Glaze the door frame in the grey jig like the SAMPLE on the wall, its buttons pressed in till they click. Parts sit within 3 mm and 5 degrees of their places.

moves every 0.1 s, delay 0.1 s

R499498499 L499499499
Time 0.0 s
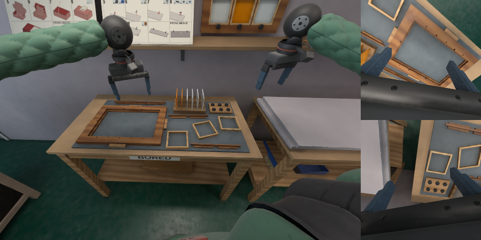C543 R590569381500600500406500466110e679555302 L450575372500600500406500465110e341535309 E480542

B498496494
B494486480
B488474463
L506497498 B483466451
R505500498 B481462445
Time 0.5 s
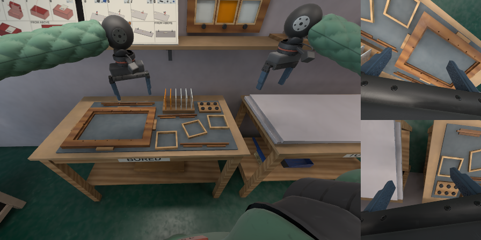C543 R591569381500600500406500466110e677556305 L451575371501600500406501466110e340535306 E480542

B482464447
B486471458
B492483476
hold
hold
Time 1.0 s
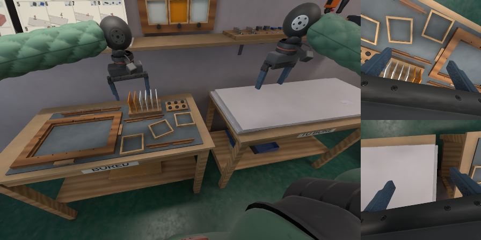C543 R589569381499600500406500466110e676555304 L448575371500600500406500465110e338535308 E480542

hold
hold
hold
hold
hold
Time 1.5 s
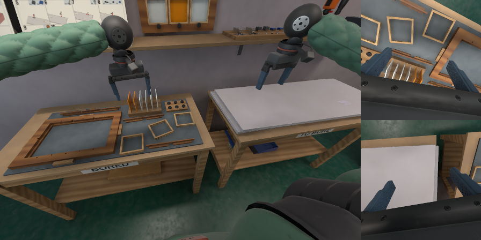C543 R590569381500600500406500466110e679556302 L450575371500600500406500465110e341535309 E480542

hold
hold
L500498499
E503499
E521492
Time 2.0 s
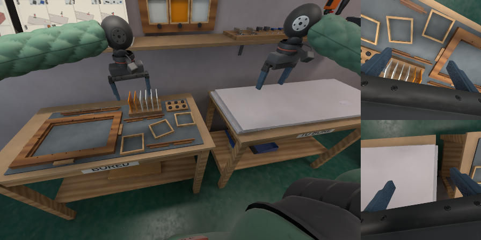C543 R590569381500600500406500466110e679555302 L450575372500600500406500465110e341535309 E480542

E550480
E579469
E592464
E583467
E555478
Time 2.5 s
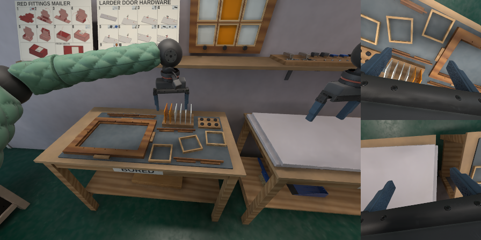C536 R632571343500600500400500497110e691558241 L495577378500600500400500496110e372537352 E498535

L499499499
hold
hold
hold
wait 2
L493505503500496500460
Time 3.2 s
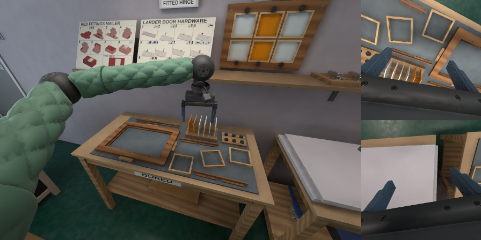C532 R646572323500600500401500511110e691559213 L515578376500600500401500510110e390538368 E506532

L486511509500492500460
L479518515500488500460
L474524519500484500460
L471527521500482500460
L471527522501482500472
